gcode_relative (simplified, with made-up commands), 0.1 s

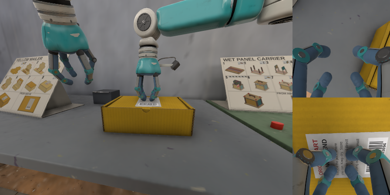R 509 -7 88, 4 0 -100, -64 77 -3, 22, tips 0 -19 123, 18 0 122, 0 17 122, -18 0 123. L 461 192 158, 49 14 -86, 79 -49 37, 46, tips 0 30 123, 29 0 123, 0 -29 123, -29 0 123. Base. Head 0 12. Camera 172 0 158, 98 0 -21, 0 -100 0

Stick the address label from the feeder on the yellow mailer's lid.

T1 G91 G1 X-8.0 Y1.5 Z-0.2 A0.0 B0.0 C0.0 S24.3
T2 G91 G1 X0.4 Y0.6 Z-0.6 A0.0 B0.0 C0.0 S50.3
